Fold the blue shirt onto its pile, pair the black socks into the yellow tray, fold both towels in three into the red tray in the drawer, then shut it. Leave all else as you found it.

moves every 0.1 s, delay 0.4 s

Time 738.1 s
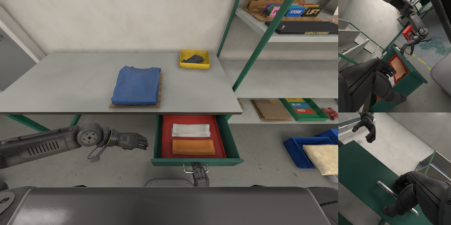C554 R532660274486546588492411545054t512505604i517573605m503571604r490571601l477573592e589609202 L466628291519598507402519501055t512494605i517427605m503426605r489427602l477425592e375565255 E500554

R500501535r499506501
R501500535m500505501r499506501
R501500534m500505501
R500500534r499507500
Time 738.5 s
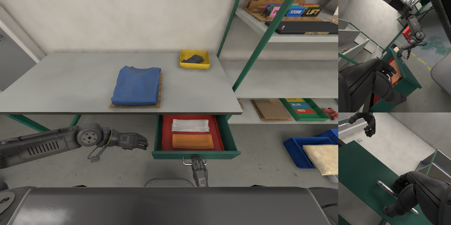C554 R532660284486546588492411545054t512505604i517573605m503571605r490572602l477573592e588611205 L466628291519598507402519501055t512494605i517427605m503426605r489427602l477425592e375565255 E500554

R500500534m500506501
R500500534e495509516
R501500534e494508516
R500500534m500507500r500508500
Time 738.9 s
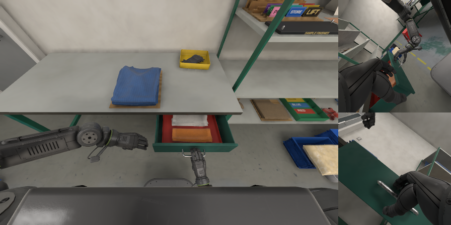C554 R533660294485546587492411546054t512505604i517573605m503572606r489572602l477573592e588614210 L466628291519598507402519501055t512494605i517427605m503426605r489427602l477425592e375565255 E500554

R500500535
R500500534
R500500534
R500500534r500508500
